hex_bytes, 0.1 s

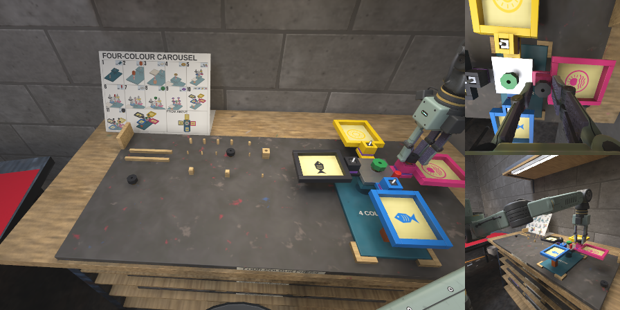R 455 385 417, 0 100 0, 100 0 2, 35. Base. Camera 553, 0 68 73, 100 0 0

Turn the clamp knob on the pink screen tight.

8008008007FF80255DB50800800800
